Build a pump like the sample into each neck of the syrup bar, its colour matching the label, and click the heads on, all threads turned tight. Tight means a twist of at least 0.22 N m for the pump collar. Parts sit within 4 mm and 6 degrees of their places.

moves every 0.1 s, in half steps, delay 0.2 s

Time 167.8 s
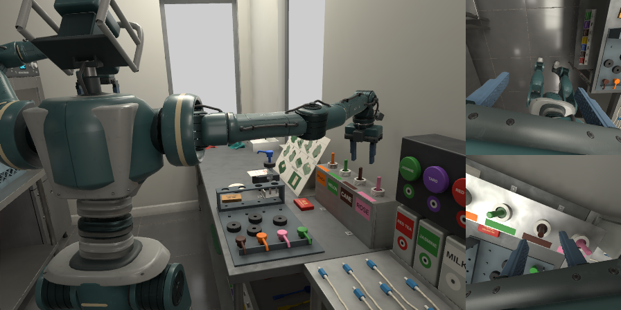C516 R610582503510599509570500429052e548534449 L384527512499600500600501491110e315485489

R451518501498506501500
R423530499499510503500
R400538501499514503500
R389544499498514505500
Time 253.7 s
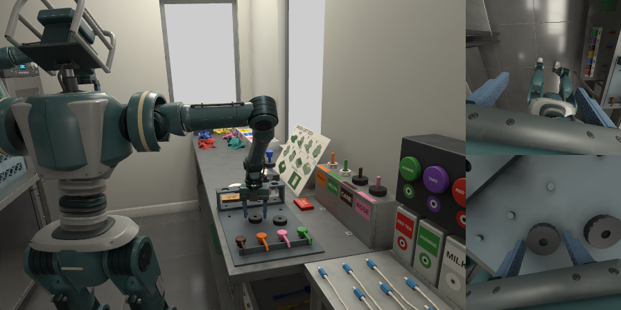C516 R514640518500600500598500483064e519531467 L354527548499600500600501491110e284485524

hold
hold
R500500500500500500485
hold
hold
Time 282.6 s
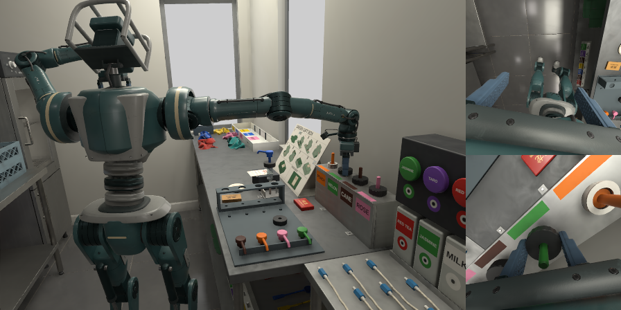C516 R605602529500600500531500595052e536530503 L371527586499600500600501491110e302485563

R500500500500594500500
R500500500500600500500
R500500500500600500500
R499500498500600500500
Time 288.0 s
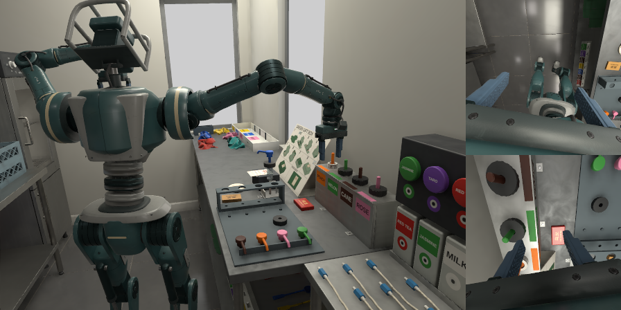C516 R586586524501600500408501461064e528505487 L371527586499600500600501491110e302485563

R411574478500426500500
R410576476498424501500
R408578476498422501500
R409576478500424500500
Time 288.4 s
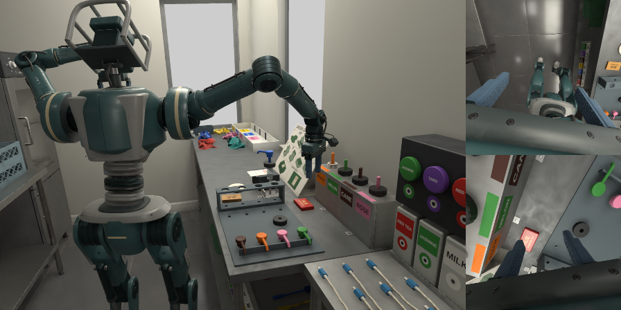C516 R568601519501600500440501420064e524503479 L371527586499600500600501491110e302485563

R410576476500426500500
R413576477498426501500
R422570480498432501500
R441562485501448502500
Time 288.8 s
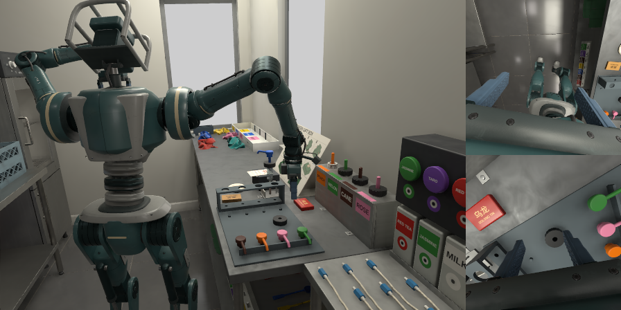C516 R548619514501600500494500400064e523503477 L371527586499600500600501491110e302485563

R467552491501472502500
R486540497
R497520499
R500504500
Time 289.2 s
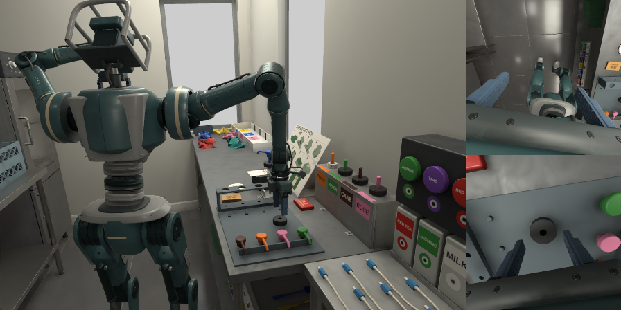C516 R537631511500600500527501404064e527507482 L371527586499600500600501491110e302485563

hold
hold
R501514502
R501526502
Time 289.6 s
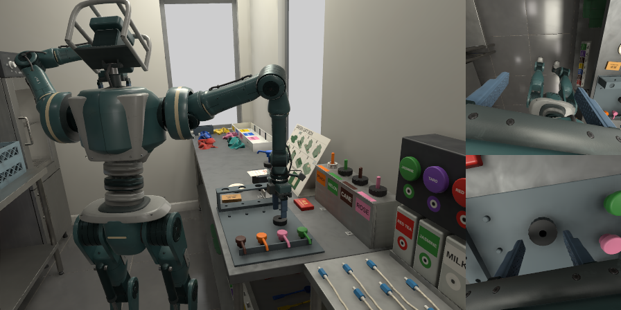C516 R537633511500600500526500404064e528509483 L371527586499600500600501491110e302485563

R501532502
R500532500
R500530500
R500524500
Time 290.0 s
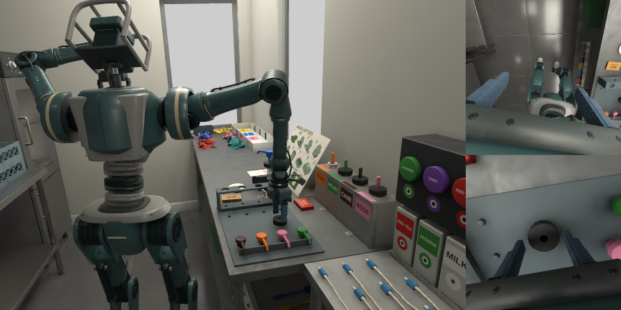C516 R537638512500600500526500403064e530513486 L371527586499600500600501491110e302485563

R500514500
hold
hold
R500500500499500498485
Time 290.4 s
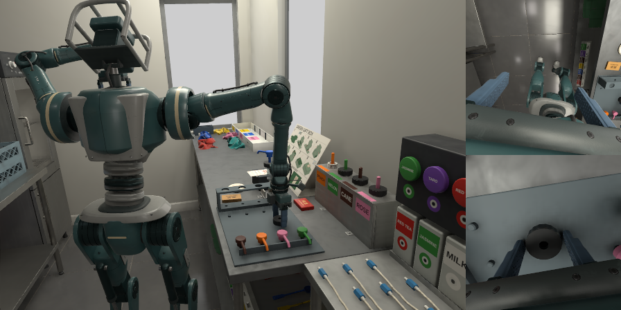C516 R537643512500600500526500403064e532517489 L371527586499600500600501491110e302485563

hold
hold
hold
R500496500
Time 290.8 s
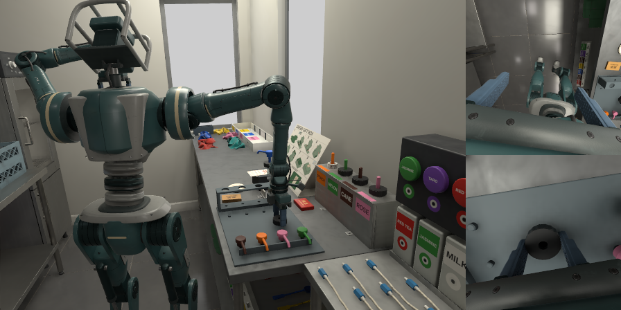C516 R537643512500600500526500403051e532517489 L371527586499600500600501491110e302485563

R503478501500498500500
R508460505500496500500e486470480
R526450518500486500500e484472474
R545442530501474502500e484478474
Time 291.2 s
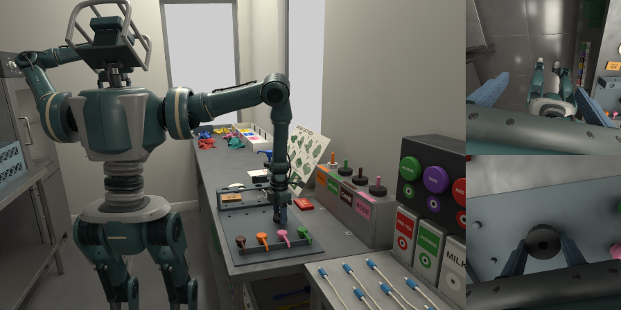C516 R538639512500600500527500404051e531515488 L371527586499600500600501491110e302485563

R565432542501464502500e487486475
R574426549500458500500e490496478
R579422552500456500500
R579420552500456500500
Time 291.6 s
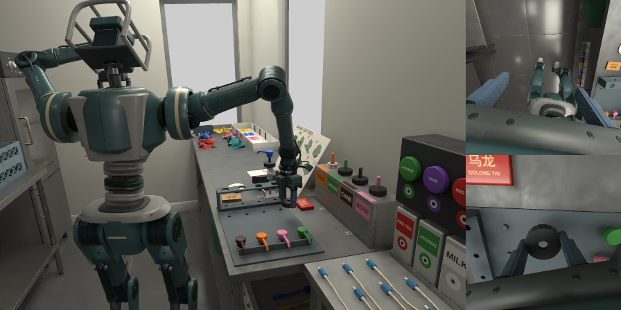C516 R549626519500600500547500412051e528510482 L371527586499600500600501491110e302485563

R579420552500456500500
R579422552500456500500
R579422552500456500500
R579422552500456500500
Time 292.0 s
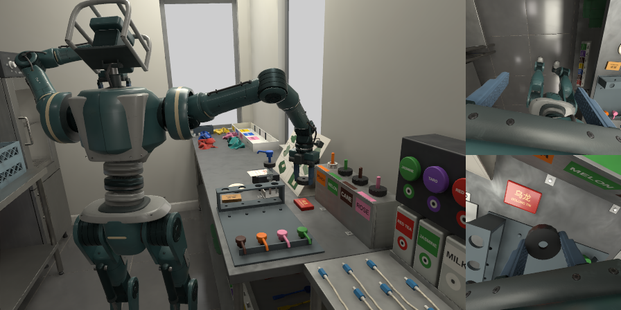C516 R566608531500600500573500432051e528512480 L371527586499600500600501491110e302485563

R581422551500456500500
R581424551499456498500
R576432549499458498500
R570438546499460498500
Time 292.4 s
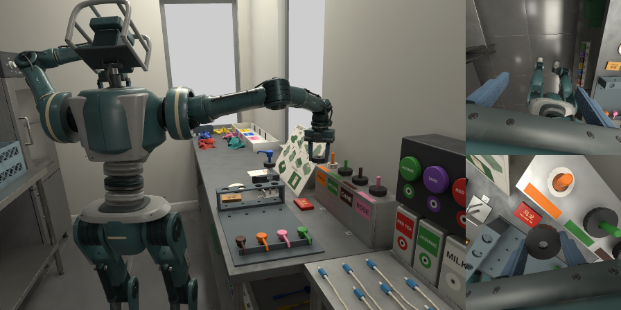C516 R584590543499600500592501460051e532519488 L371527586499600500600501491110e302485563

R559452538499466498500
R545470528499476498500
R525484516499486498500
R509494507497494499500
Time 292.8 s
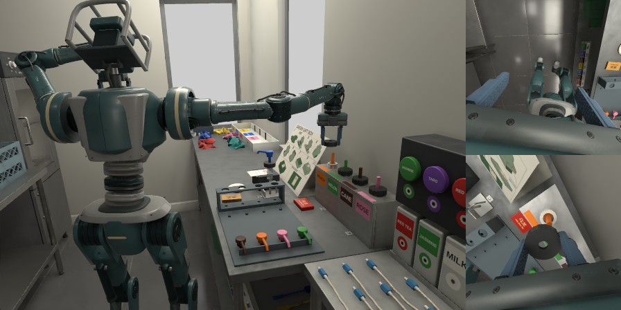C516 R598578552500600501599501486051e536532507 L371527586499600500600501491110e302485563

hold
hold
hold
hold
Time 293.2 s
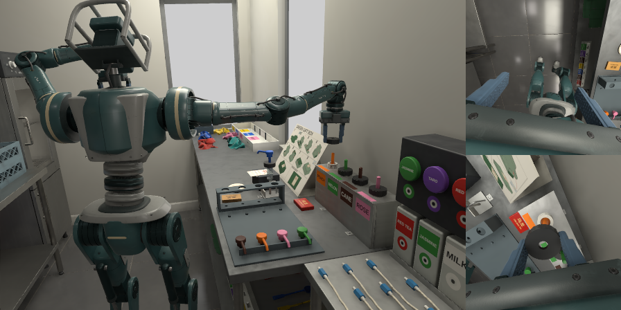C516 R600577553500600500600500491051e536535517 L371527586499600500600501491110e302485563

R504520499
R504540499
R504552499
R504554500
